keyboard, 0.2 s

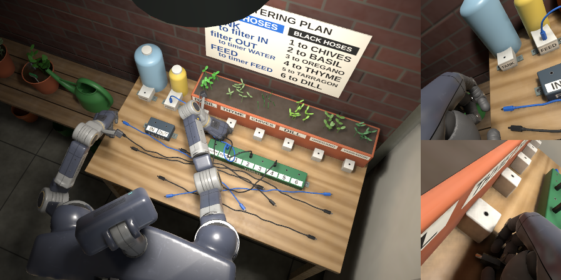R 17 1519 745, 3 100 9, 97 0 -26, 11, tips 17 29 107, 17 65 108, 7 44 74, -10 40 66, -21 39 60. L -401 1369 695, 7 99 7, -11 8 -99, 14, tips 17 -27 106, 17 -68 108, 6 -43 74, -10 -40 66, -21 -39 59. Base. Camera 2372, -1 91 42, 100 2 0

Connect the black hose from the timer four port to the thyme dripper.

R> x1
